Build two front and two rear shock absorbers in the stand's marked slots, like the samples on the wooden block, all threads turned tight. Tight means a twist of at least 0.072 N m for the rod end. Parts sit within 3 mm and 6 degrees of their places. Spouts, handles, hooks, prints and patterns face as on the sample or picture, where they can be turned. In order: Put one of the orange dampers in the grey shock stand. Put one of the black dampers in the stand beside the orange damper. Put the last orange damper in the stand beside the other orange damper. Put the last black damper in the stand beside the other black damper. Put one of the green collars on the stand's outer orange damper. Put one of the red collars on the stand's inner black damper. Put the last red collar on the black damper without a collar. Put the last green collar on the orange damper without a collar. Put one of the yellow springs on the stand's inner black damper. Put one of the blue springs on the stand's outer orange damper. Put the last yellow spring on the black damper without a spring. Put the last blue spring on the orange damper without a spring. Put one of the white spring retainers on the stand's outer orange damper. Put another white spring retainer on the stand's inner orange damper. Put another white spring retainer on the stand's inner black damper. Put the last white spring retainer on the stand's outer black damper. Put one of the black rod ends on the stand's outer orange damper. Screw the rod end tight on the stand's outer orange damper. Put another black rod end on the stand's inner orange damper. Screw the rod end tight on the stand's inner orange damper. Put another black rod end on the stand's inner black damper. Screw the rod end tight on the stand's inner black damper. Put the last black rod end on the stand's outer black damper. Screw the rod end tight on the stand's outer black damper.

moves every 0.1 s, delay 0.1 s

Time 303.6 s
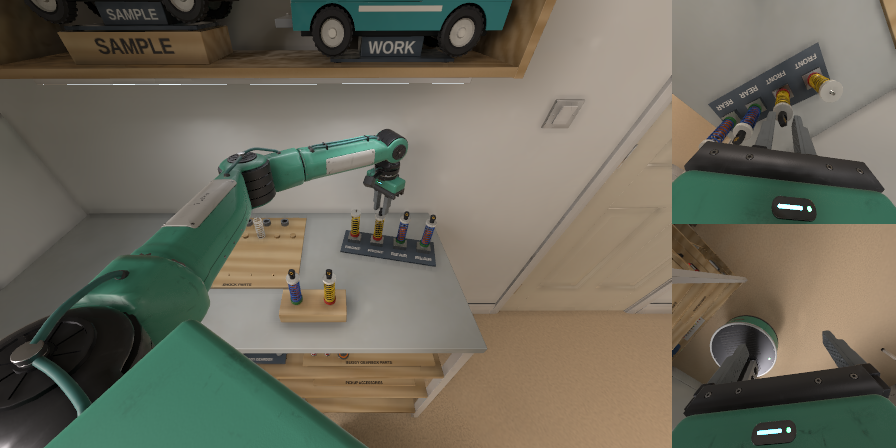C541 R638633251500600500586500449110e644581159 L536627409500600500419500559025e453572363 E531541

L498499500500438500500
L498498500500438500500e504502500
L498499499500439500500
L499499499500438500500e504500500
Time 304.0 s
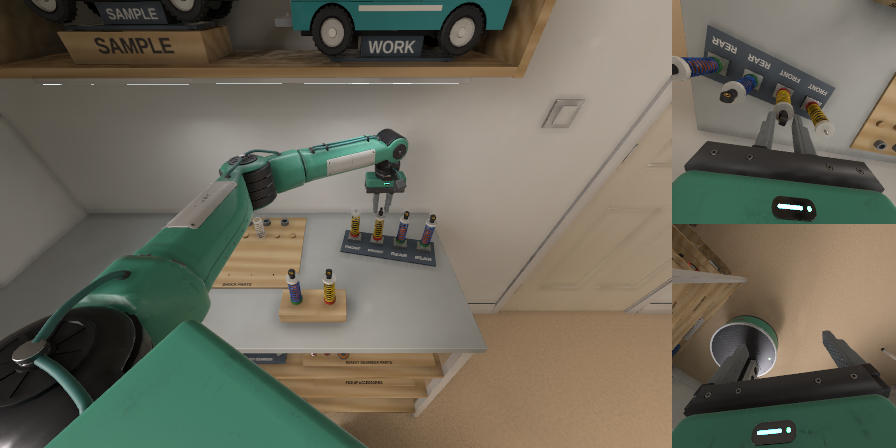C541 R638633251500600500586500449110e644581159 L535627409500600500403500474025e453573363 E531541

L499500499500438500500
L499499500500440500500
L498499499500451500500
L498499499500464500475
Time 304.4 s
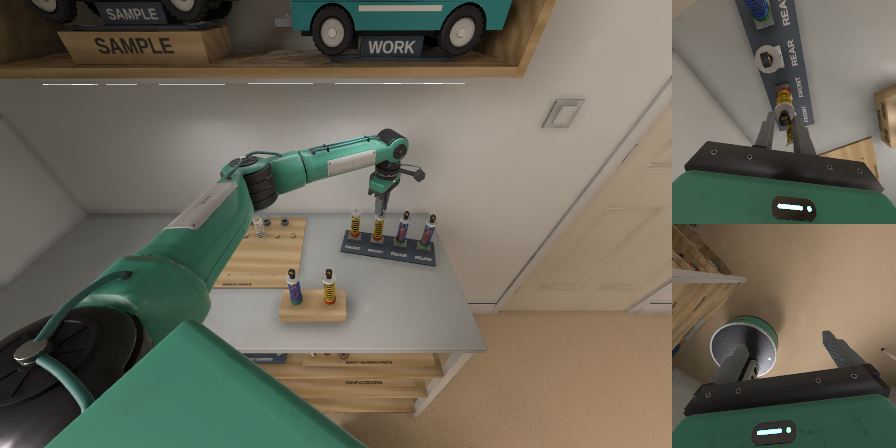C541 R638633251500600500586500449110e644581159 L535627409499600500454499411025e454574363 E531541

L499499500501481500500
L499499500
hold
L499499499500504499500
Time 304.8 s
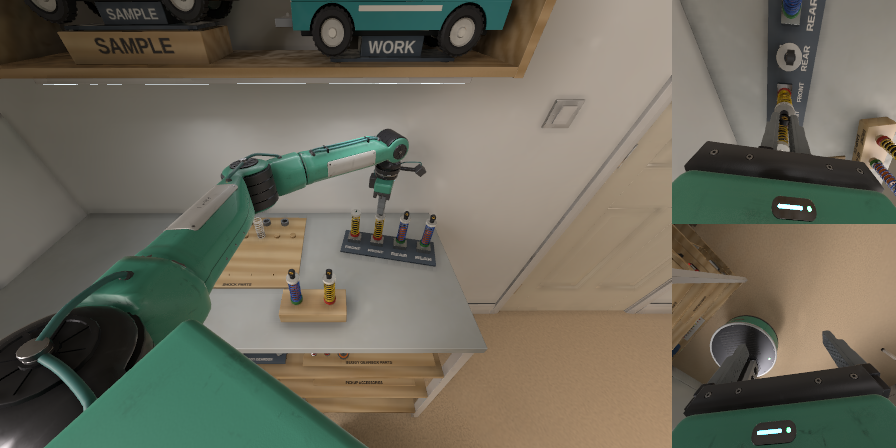C541 R638633251500600500586500449110e644581159 L535627409499600500470500405015e454575363 E531541

L499499500500525499500e503496501
L498499500500548500500
L498499500500559500500
L499499499500561500500e502497500
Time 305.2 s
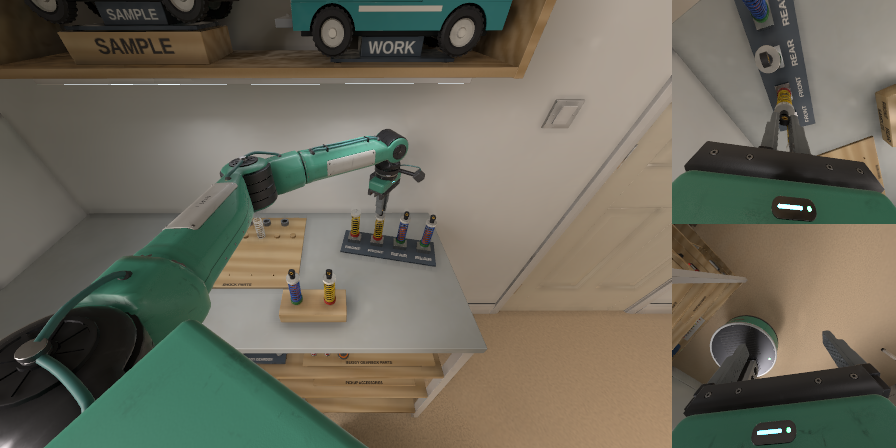C541 R638633251500600500586500449110e644581159 L535627409500600500423500436015e453574363 E531541

L499499499500561500500
L498499499500562500500
L498499499500562500500e504497501
L499499499499562500500
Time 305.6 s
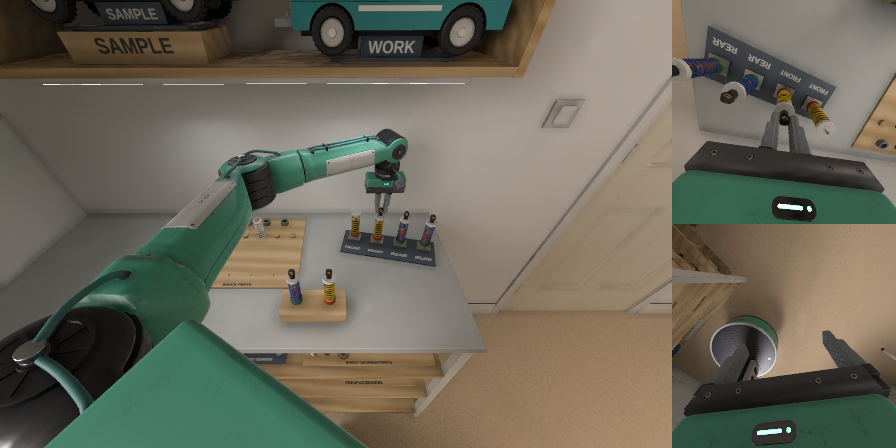C541 R637633251500600500586500449110e644581159 L535627409501600501402500520015e453572363 E531541

L499500499500562501500
L498500499500563501500e504497500
L498500499500562501500
L498500499500562501500
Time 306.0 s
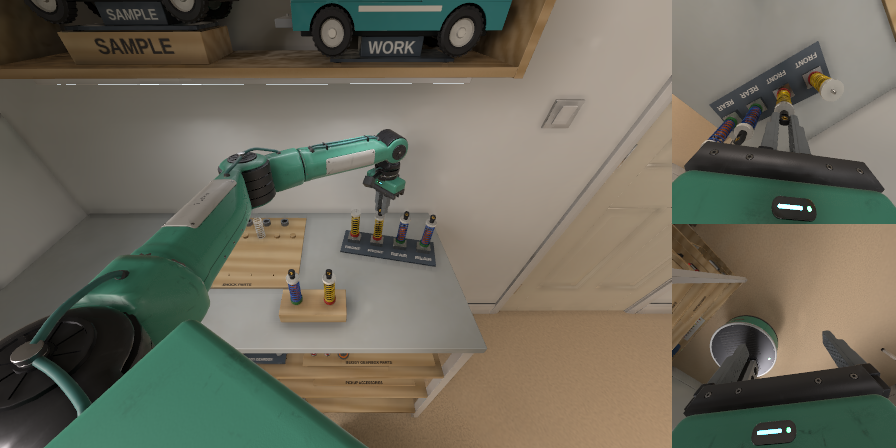C541 R638633251500600500586500449110e644581159 L536627409501600500455500589015e453571364 E531541

L498500499500561500500
L498500500500562500500e503498500
L498500500500562501500
L498500500500562501500
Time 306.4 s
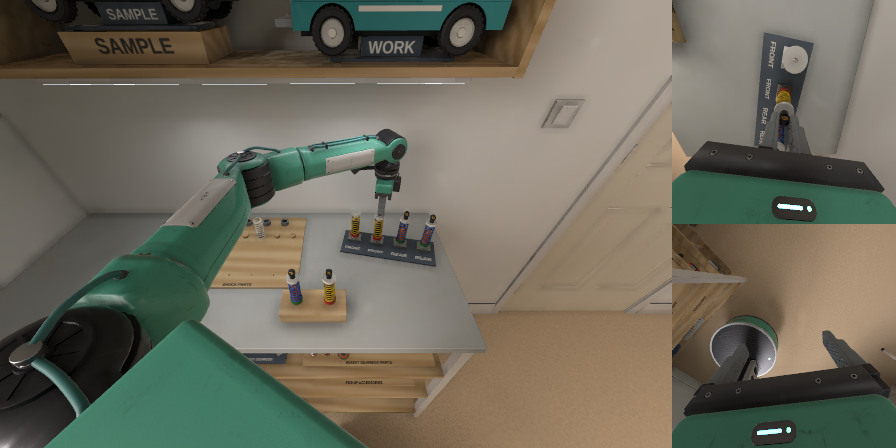C541 R638633251500600500586500449110e644581159 L536627409501600500542500591015e453570364 E531541

L498500499500562500500e503498500
L497500499500562500500
L498500500500561500500
L498500500500559500500e504498500
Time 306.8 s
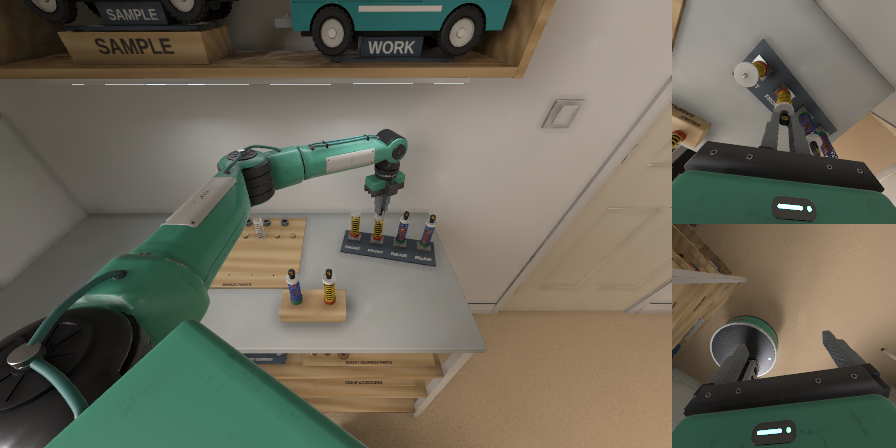C541 R638633251500600500586500449110e644581159 L535627409501600499597500525015e453570364 E531541

L498500500500549500500
L498500499501536500510
L498500500501520501500
L498500500500507501500
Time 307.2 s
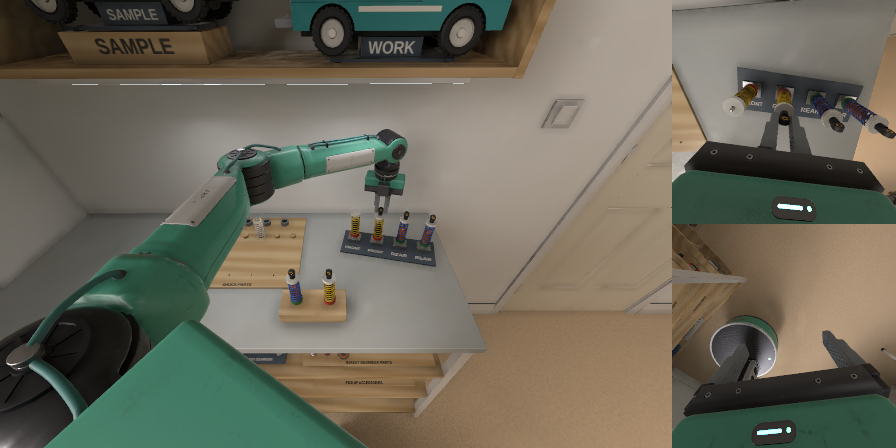C541 R638633251500600500586500449110e644581159 L535627409500600500596500471025e453570364 E531541

hold
hold
L499498499
hold
hold
